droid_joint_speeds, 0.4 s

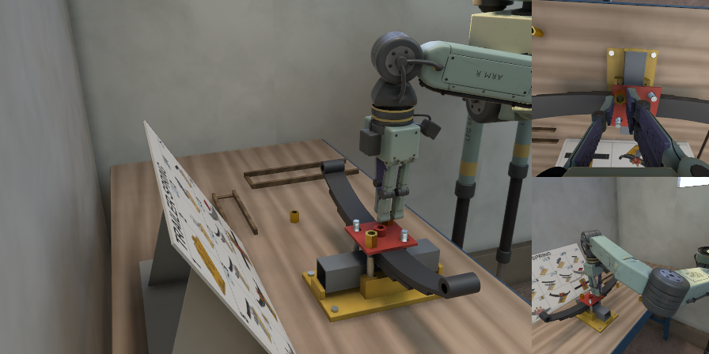R joints -67 102 76 100 75 100 158, 699 127 136, 1 0 -100, 25 97 0, 19. Torso joints 582. Base. Camera 1268 666 515, -49 -78 -39, -84 54 -3

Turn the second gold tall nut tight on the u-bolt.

[-0.01, 0.04, 0.04, 0.01, -0.03, -0.05, -0.28, 0.78, 0.004, 0.000, 0.000, 0.000]
